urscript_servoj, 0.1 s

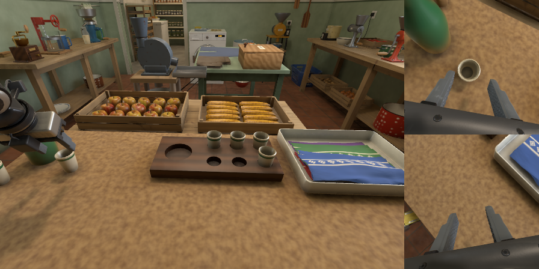R joints 92 79 -73 117 113 -86 -31, 376 -265 934, 12 40 -91, 95 -30 0, 46. L joints 75 96 -70 118 72 -73 49, 408 474 876, 45 21 -87, 42 -91 0, 56. Torso joints 274. Base. Head 15 33. Camera 126 23 1167, 81 22 -54, 26 -97 0
servoj([1.6054, 1.3707, -1.2678, 2.0438, 1.9663, -1.4974, -0.5423]) # right
rq_move(148) # right
servoj([1.3046, 1.6766, -1.2183, 2.0523, 1.2500, -1.2786, 0.8563]) # left
rq_move(125) # left
set_torso([0.274])
set_base([0.000, 0.000, 0.0000])
set_head([0.2628, 0.5753])

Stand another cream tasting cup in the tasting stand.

servoj([1.3031, 1.6806, -1.2181, 2.0480, 1.2502, -1.2776, 0.8528]) # left
